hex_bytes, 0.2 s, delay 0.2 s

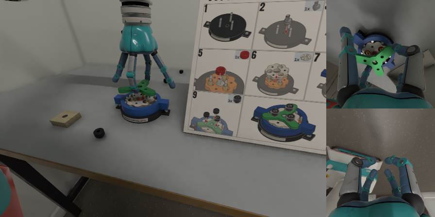R 209 569 -512, -1 100 -1, -87 -1 -49, 30, tips 0 -22 123, 21 0 123, 0 22 123, -21 0 123. L -56 123 304, -2 100 -1, 23 2 97, 66, tips 0 39 123, 81 0 120, 0 -40 123, -82 0 120. Base. Head 34 34. Camera 1020, 0 57 82, 100 0 0

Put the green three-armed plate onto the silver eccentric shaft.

800800800800800800C2E80080080080080080080080080080080080080280683E800800800970800800800800800800800800800800800800800800800800800
